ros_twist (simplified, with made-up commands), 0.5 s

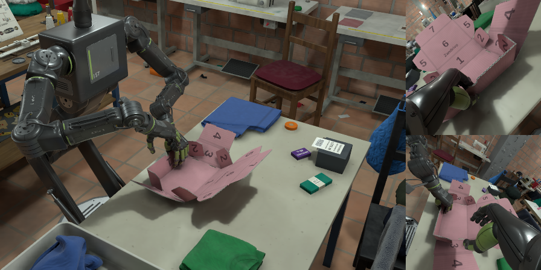R 453 -149 220, -11 13 -99, 45 89 7, 50, tips 16 14 125, 21 78 125, 4 81 125, -13 79 122, -28 80 109. L 389 20 20, 6 -11 -99, -95 30 -9, 0, tips 17 -41 123, 21 -54 124, 4 -51 123, -13 -50 122, -28 -52 109. Base. Camera 1168 -1151 1059, -41 73 -54, 87 50 2

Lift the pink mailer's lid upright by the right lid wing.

right_twist: {linear: {x: 0.058, y: -0.058, z: -0.005}, angular: {x: 0.16, y: 0.39, z: -0.60}}
right_gripper: {position: 0.030}
right_thumb: {thumb_x: -0.001, thumb_y: 0.029, thumb_z: -0.002}
right_index: {index_x: 0.000, index_y: -0.017, index_z: -0.002}
right_middle: {middle_x: 0.000, middle_y: -0.021, middle_z: -0.001}
right_ring: {ring_x: 0.000, ring_y: -0.013, ring_z: 0.000}
right_little: {little_x: 0.000, little_y: -0.012, little_z: 0.000}
left_twist: {linear: {x: 0.000, y: 0.000, z: 0.000}, angular: {x: 0.00, y: 0.00, z: 0.00}}
left_gripper: {position: 0.000}
left_thumb: {thumb_x: 0.000, thumb_y: 0.000, thumb_z: 0.000}
left_index: {index_x: 0.000, index_y: 0.000, index_z: 0.000}
left_middle: {middle_x: 0.000, middle_y: 0.000, middle_z: 0.000}
left_ring: {ring_x: 0.000, ring_y: 0.000, ring_z: 0.000}
left_little: {little_x: 0.000, little_y: 0.000, little_z: 0.000}
cmd_vel: {linear: {x: 0.000, y: 0.000}, angular: {z: 0.000}}
